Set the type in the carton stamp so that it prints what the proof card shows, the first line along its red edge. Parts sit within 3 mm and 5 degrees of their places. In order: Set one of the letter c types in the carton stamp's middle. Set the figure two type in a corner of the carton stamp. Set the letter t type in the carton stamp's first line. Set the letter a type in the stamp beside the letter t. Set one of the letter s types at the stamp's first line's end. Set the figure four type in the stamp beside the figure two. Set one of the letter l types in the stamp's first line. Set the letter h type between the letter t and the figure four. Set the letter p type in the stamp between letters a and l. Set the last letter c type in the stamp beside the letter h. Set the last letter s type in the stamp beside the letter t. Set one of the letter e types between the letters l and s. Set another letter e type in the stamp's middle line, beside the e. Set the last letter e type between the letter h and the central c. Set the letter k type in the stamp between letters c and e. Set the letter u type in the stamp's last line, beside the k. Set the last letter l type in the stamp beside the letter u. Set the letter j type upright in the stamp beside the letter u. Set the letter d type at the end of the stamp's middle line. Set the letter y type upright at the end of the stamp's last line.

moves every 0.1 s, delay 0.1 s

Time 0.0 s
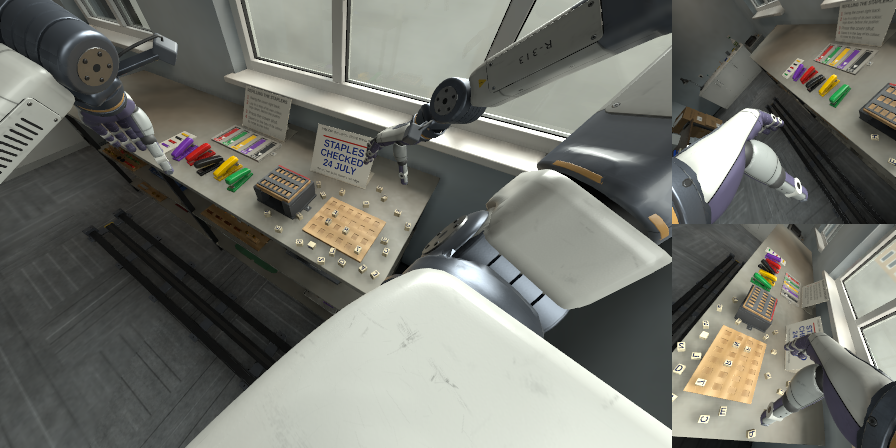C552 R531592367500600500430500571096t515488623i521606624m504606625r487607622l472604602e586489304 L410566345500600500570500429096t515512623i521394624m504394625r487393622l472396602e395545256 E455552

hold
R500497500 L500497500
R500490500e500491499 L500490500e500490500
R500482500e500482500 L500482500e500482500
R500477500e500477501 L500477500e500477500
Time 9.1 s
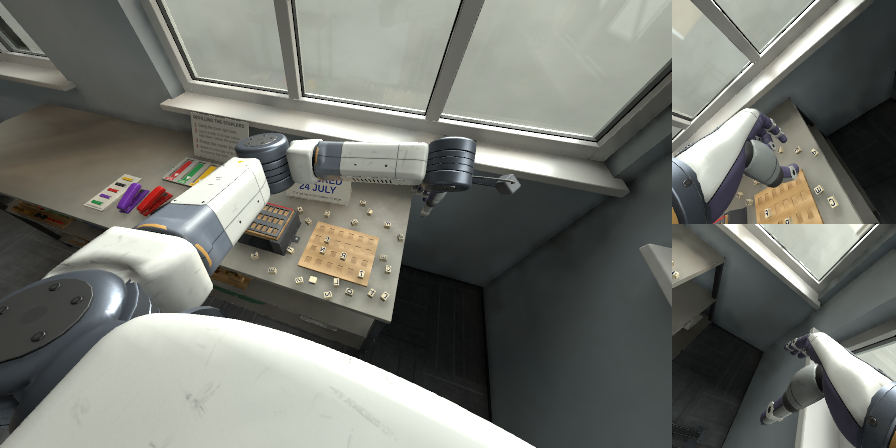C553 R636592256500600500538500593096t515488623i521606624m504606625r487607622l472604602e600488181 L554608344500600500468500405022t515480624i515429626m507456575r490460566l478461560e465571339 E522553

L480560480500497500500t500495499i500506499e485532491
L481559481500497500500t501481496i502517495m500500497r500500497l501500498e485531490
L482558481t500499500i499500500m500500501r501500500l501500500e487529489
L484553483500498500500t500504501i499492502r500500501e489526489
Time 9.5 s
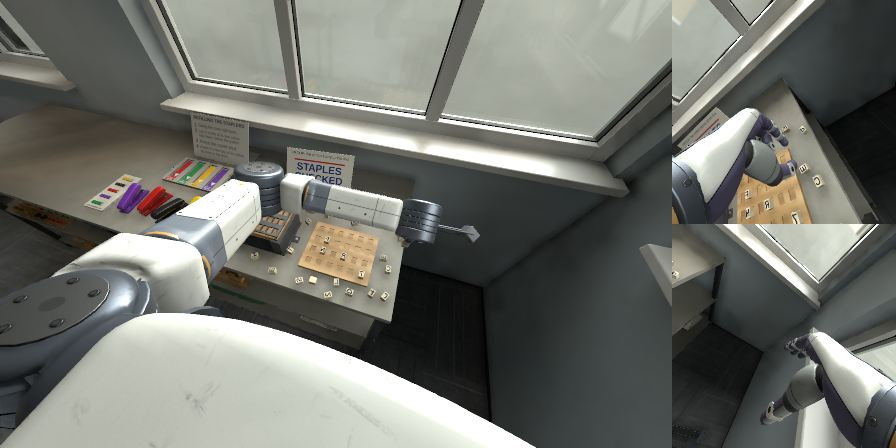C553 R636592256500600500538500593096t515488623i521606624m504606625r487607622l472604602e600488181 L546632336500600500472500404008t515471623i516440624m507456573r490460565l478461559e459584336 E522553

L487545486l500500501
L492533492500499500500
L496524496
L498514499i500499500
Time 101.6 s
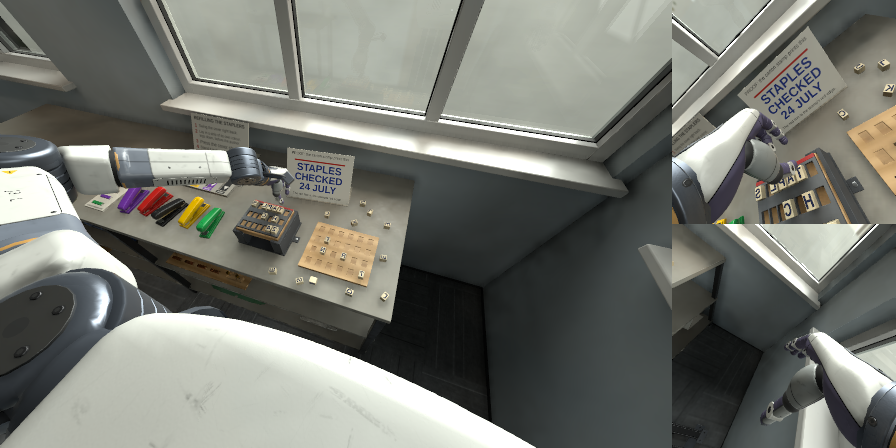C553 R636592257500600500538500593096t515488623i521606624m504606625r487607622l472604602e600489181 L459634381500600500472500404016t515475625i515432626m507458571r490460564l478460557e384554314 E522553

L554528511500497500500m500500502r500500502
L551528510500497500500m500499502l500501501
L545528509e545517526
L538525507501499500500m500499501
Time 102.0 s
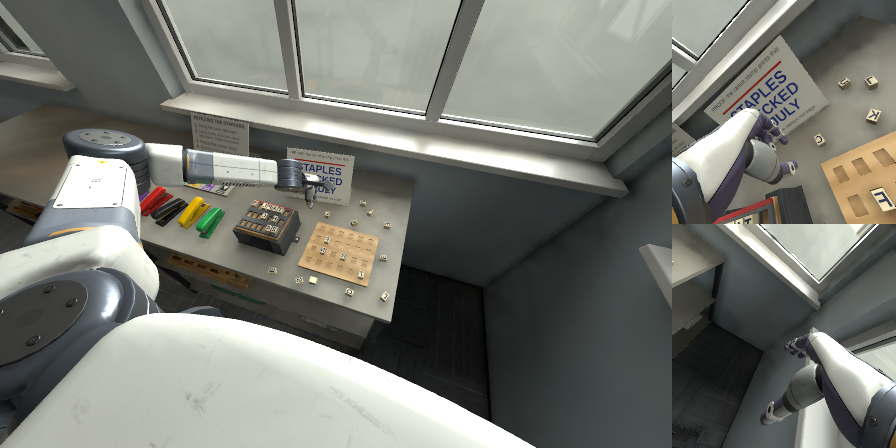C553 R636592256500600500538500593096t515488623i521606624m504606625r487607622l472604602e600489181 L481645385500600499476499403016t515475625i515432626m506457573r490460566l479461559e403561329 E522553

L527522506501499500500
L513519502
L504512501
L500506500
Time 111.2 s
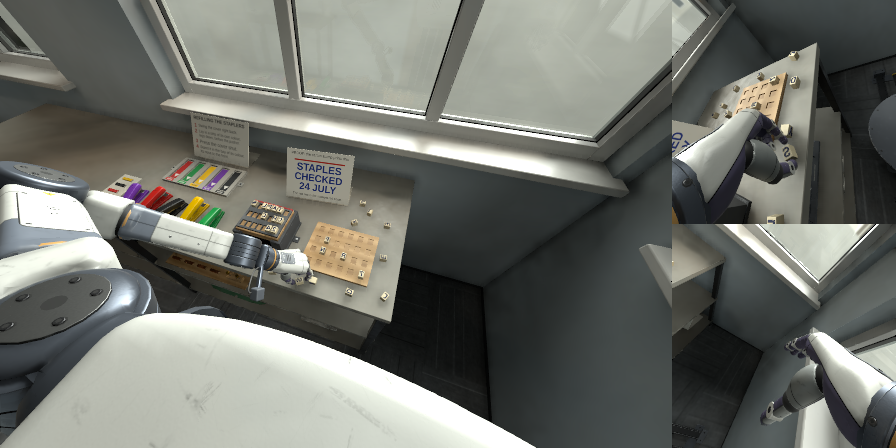C553 R636592256500600500538500593096t515488623i521606624m504606625r487607622l472604602e600489180 L471663320500600500403500474014t515474625i515432625m506457574r490460566l478461559e383564310 E522553

Lt500495500i500504500
Lt500498499i500501500
Lt500494498i500505499m500500498r500500498l501500499
L499496502500501500500m500500497r500500497l501500497
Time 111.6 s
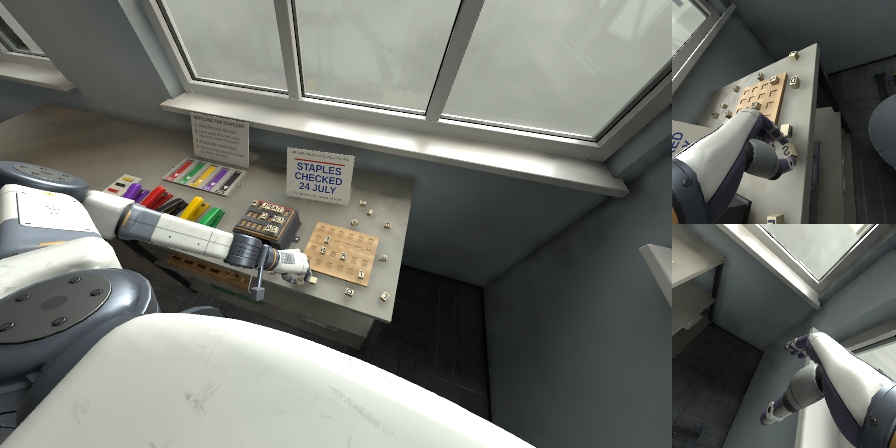C553 R636592257500600500538500593096t515488623i521606624m504606625r487607622l472604602e600489181 L471663320500600500403500474009t515469625i515434626m506457574r490460566l478461559e383564311 E522553

L498488505500504500500i501507498m500500497
L498485507500508500500m500500497r500500497l500500497
L498488508500510500500t501494499m500500497r500500497e503482507
L498492509500511500500m500500497l500499498e506483510
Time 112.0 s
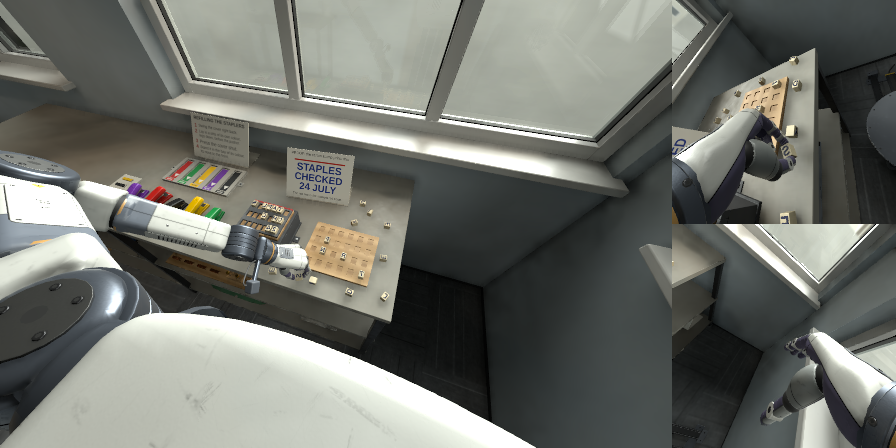C553 R636592257500600500538500593096t515488623i521606624m504606625r487607622l472604602e600489181 L470659322500600500402500481008t515469624i516436625m506456570r490460562l479461556e383559311 E522553

L497493511500511500500e510482513
L497492511500512500500i500505499m500499498r500499499l500499499e511479515
L497492512500511501500e508485511
L497492512500511501500e502494503
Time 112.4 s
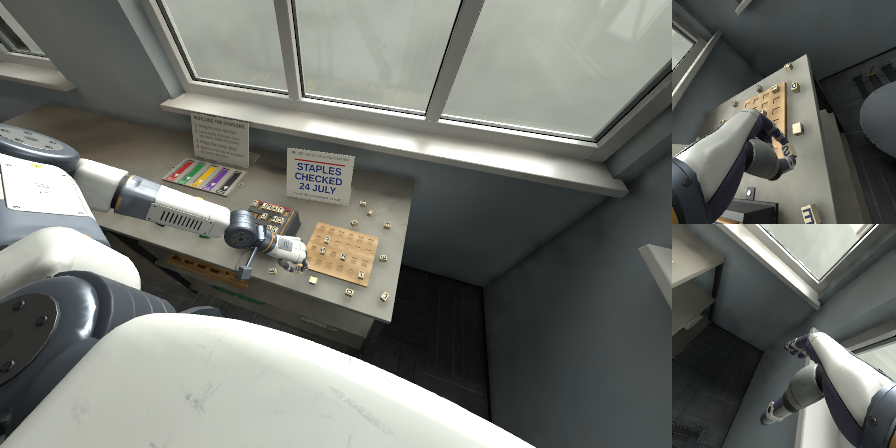C553 R636592256500600500538500593096t515488623i521606624m504606625r487607622l472604602e600489181 L469656326500600500400500495008t515469625i515436625m507456567r490460560l478460554e386552316 E522553

Re500500501 L496490514500517500500r500499499e496505496
Re500500501 L495487518499524500500e496512495
L494485523499529500500e501514500
L493483527500535500500e511512510
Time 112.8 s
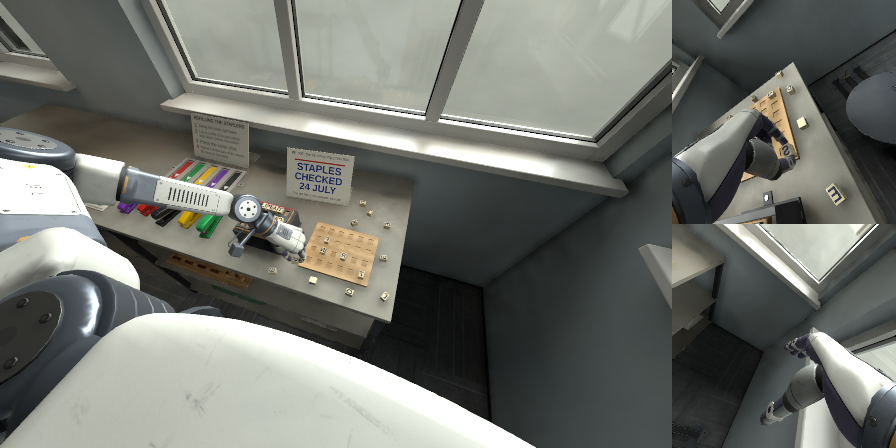C553 R636592257500600500538500593096t515488623i521606624m504606625r487607622l472604602e600489181 L467651333499600500403499524008t515468625i515435625m507455567r490459559l478459554e386553315 E522553

L493482530500540499500e520504520
L493482531499543500500
L492482532500544500500
L492482532500544501500
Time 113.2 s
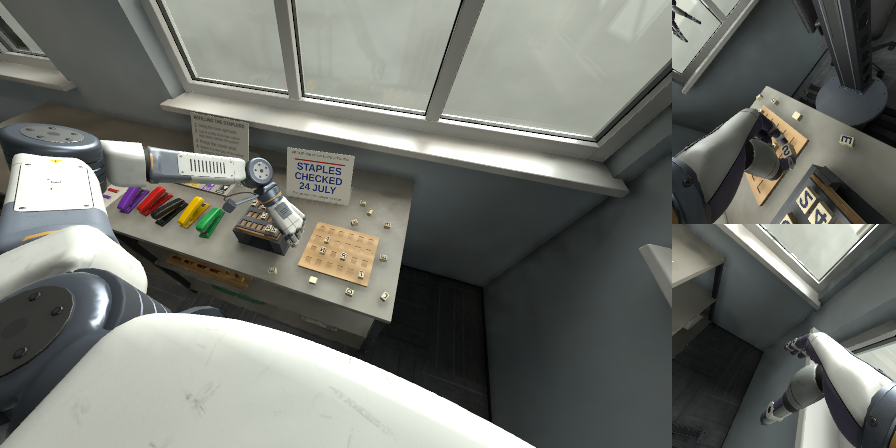C553 R636592256500600500538500593096t515488623i521606624m504606625r487607622l472604602e600489181 L464643345501600500431500572008t515468625i515435625m507455567r490459559l478459554e392555322 E522553

L491483533500544501500e540495528
L490484535500543501500e540493525
L490484537501543501500e540493522
L489488538501540502500e539496519
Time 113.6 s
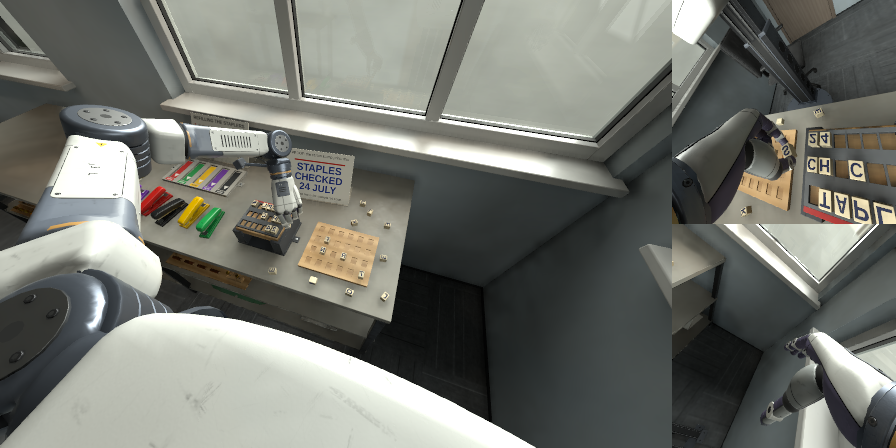C553 R636592256500600500538500593096t515488623i521606624m504606625r487607622l472604602e600488181 L460636359502600499485501599008t515468625i515435625m507455567r490459559l478459554e407553332 E522553

L490493539501536502500e537498515
L492503528501525502500e528504511
L495510515501515501500t499494498i501507498e517504506
L497511505501507501500
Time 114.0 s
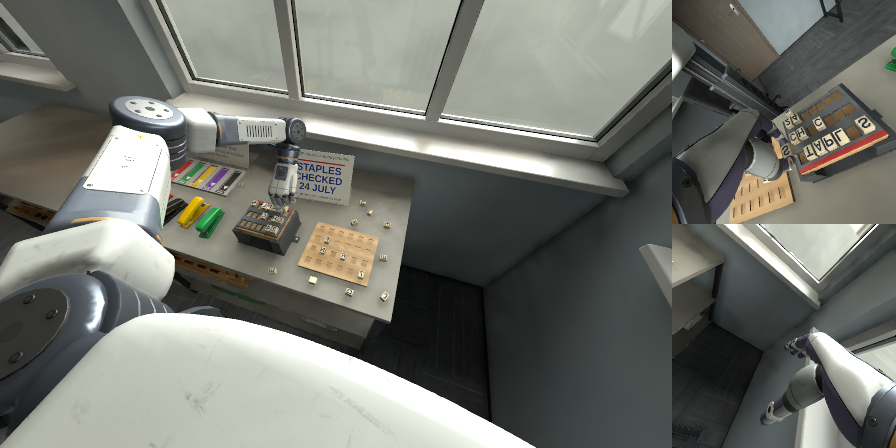C553 R636592256500600500538500593096t515488623i521606624m504606625r487607622l472604602e600488181 L457635372501600499528501596008t515468625i515435625m507455567r490459559l478459554e421553338 E522553

hold
hold
hold
L499501502501499501500
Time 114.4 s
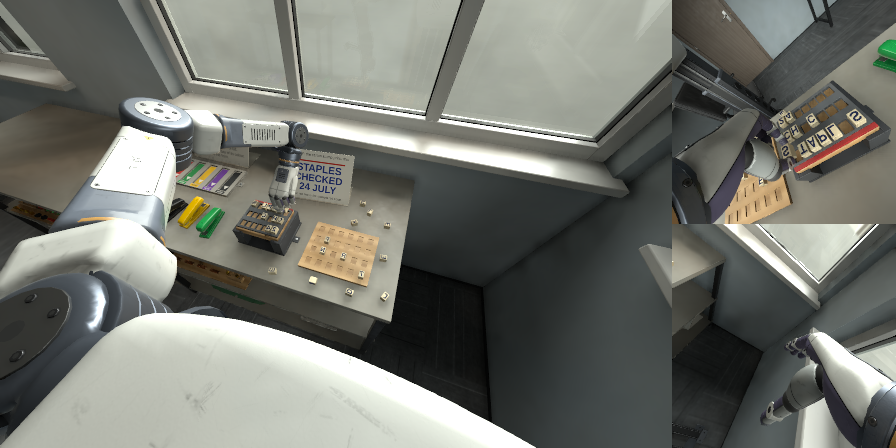C553 R636592256500600500538500593096t515488623i521606624m504606625r487607622l472604602e600489181 L457637372501600499532500595008t514469624i515436625m507455567r490459559l478459554e423554339 E522553

L498502503500498501500
L499505502500498500500
L500508501t502494499i501505499
L500508500
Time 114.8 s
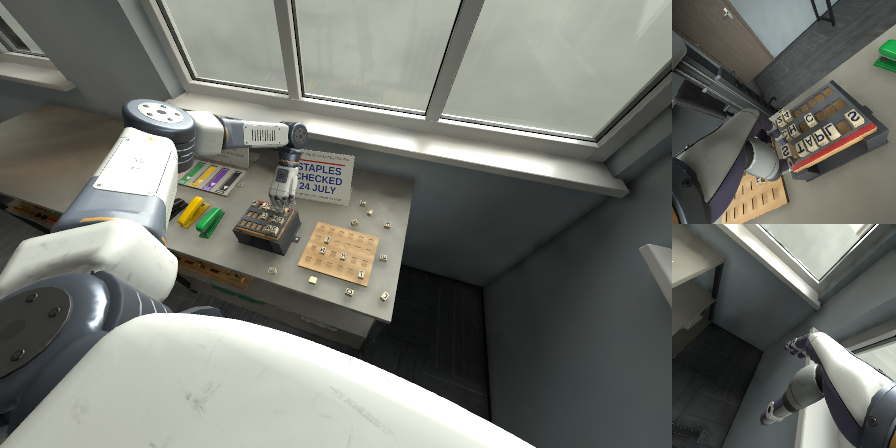C553 R636592256500600500538500593096t515488623i521606624m504606625r487607622l472604602e600489181 L456638373500600500529500596008t514469624i515436625m507455567r490459559l478459554e424555339 E522553

L500507500
L500505500
L500505500
L500504500
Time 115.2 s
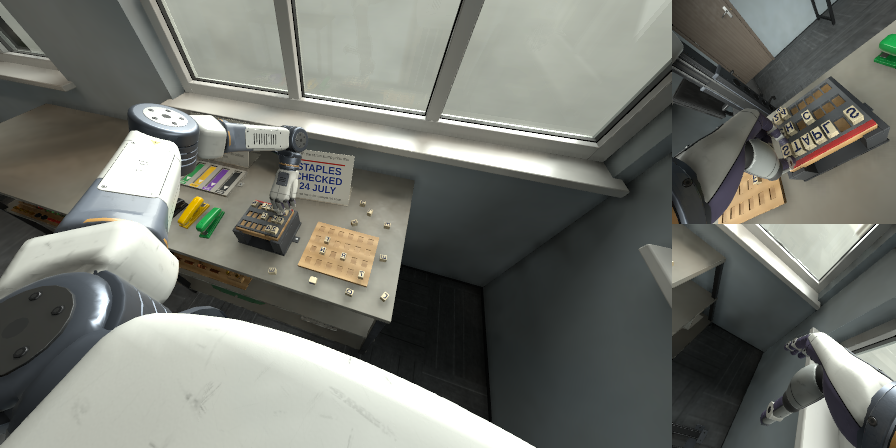C553 R636592256500600500538500593096t515488623i521606624m504606625r487607622l472604602e600489181 L456641373500600500529500596008t515468625i515435625m507455567r490459559l478459554e424557339 E522553

L500505500
hold
hold
hold
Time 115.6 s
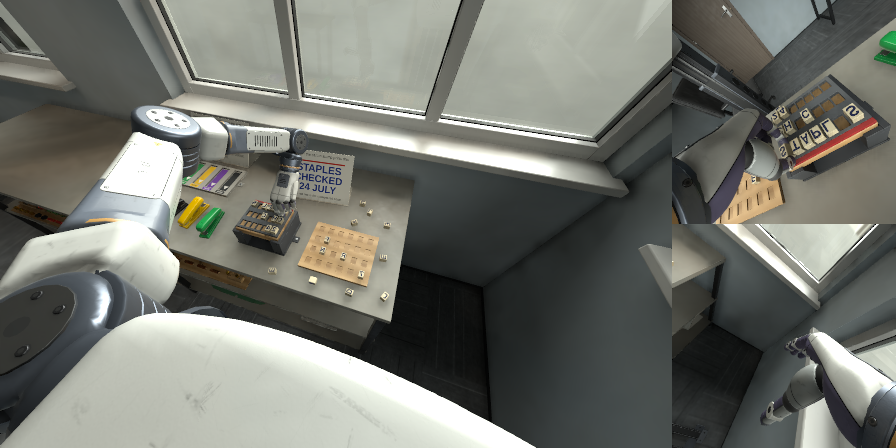C553 R636592257500600500538500593096t515488623i521606624m504606625r487607622l472604602e600489181 L456642373500600500529500596008t515468625i515435625m507455567r490459559l478459554e424558340 E522553

L499495500
L499489500
L500486501
L501487500
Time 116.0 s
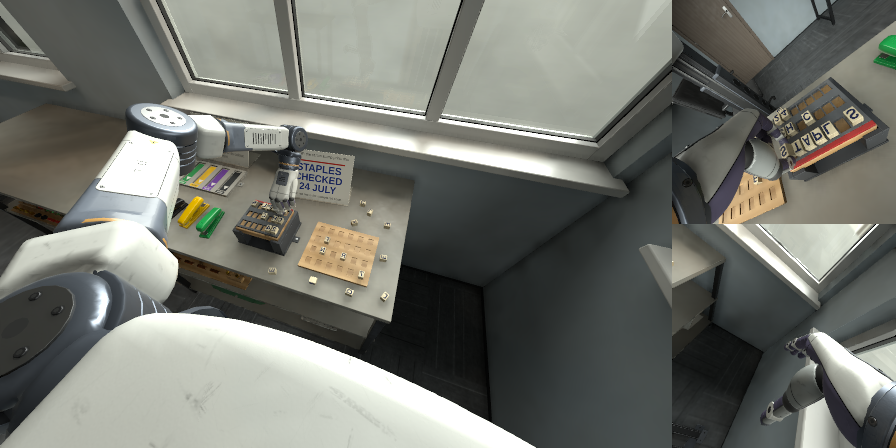C553 R636592256500600500538500593096t515488623i521606624m504606625r487607622l472604602e600489181 L456639373500600500529500596008t515468625i515435625m507455567r490459559l478459554e424557339 E522553

L500492499
L500497500
hold
hold
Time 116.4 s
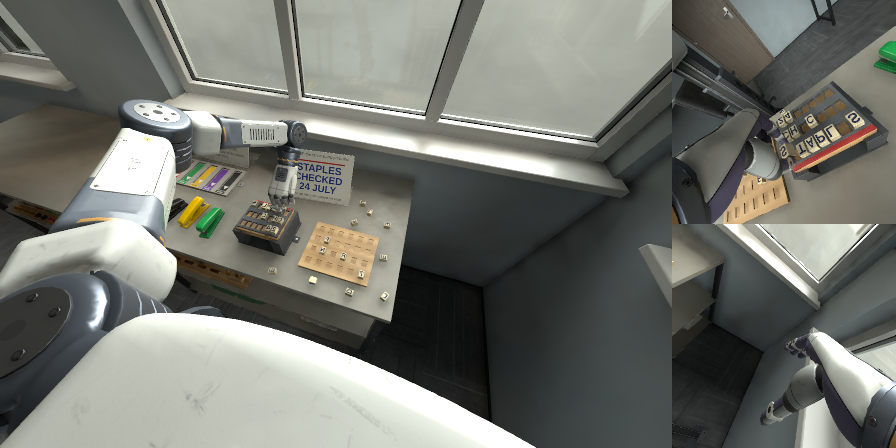C553 R636592257500600500538500593096t515488623i521606624m504606625r487607622l472604602e600489181 L456637373500600500529500596008t515468625i515435625m507455567r490459559l478459554e422555339 E522553

L499501500498501493500
L498501500495502486500
L496501501494502482500
L496503501494502483500
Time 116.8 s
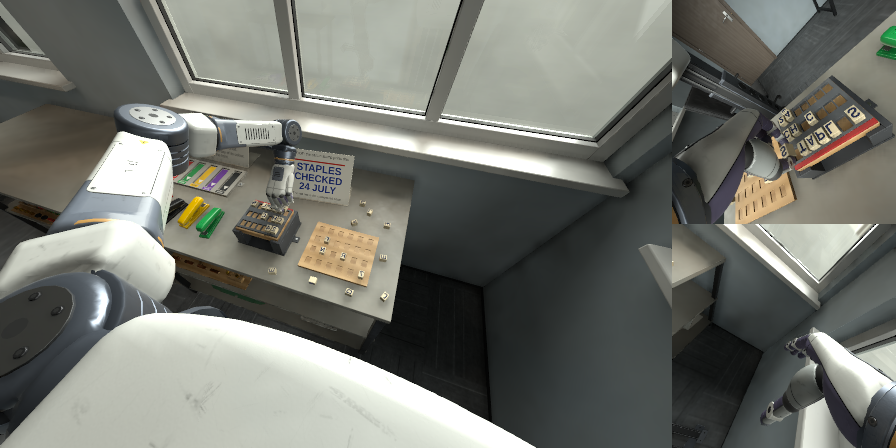C553 R636592257500600500538500593096t515488623i521606624m504606625r487607622l472604602e600489181 L456637373513599495531500595008t515468625i515435625m507455567r490459559l478459554e420556338 E522553

L497507501496502489500e495516497
L499512500e498518496
L500512500500500499500e499516497
L500508500e500510498
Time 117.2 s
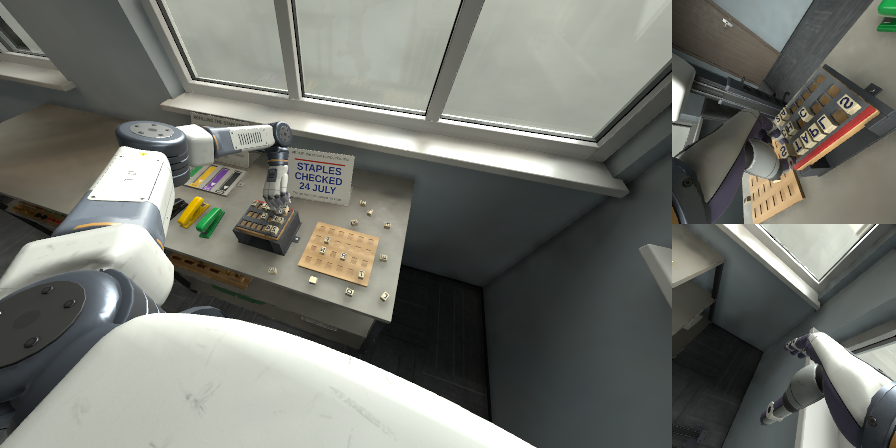C553 R636592256500600500538500593096t515488623i521606624m504606625r487607622l472604602e600489181 L456640373526596490533501594008t515468625i515435625m507455567r490459559l478459554e418562337 E522553

L500505500e500508499
L500504500e500506499
hold
L500501500
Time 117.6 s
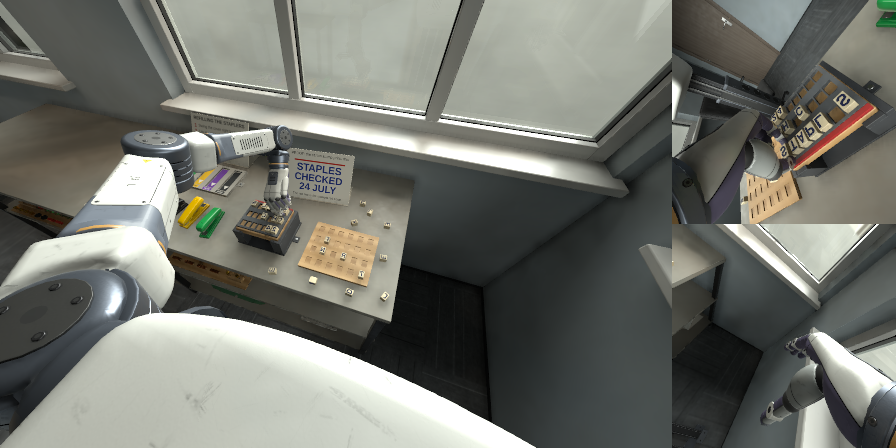C553 R636592256500600500538500593096t515488623i521606624m504606625r487607622l472604602e600489181 L456642373526596491533500594008t515468625i515435625m507455567r490459559l478459554e418566336 E522553

L500501500
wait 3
Lt500496499i500505499
Lt500499500i500502500
L500500500t500501500i500499500
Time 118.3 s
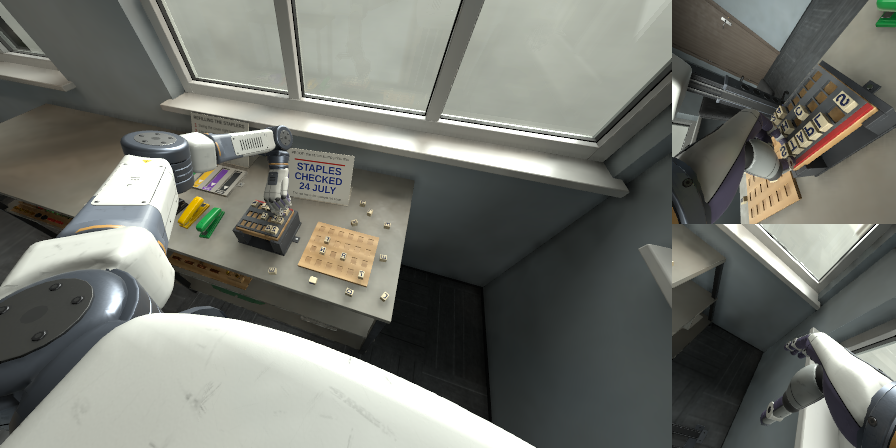C553 R636592257500600500538500593096t515488623i521606624m504606625r487607622l472604602e600489181 L456642373526596491533500594008t515468625i515435625m507455567r490459559l478459554e418566336 E522553

Lt500503500i500497500
Lt500505500i500495500
hold
Li500499500
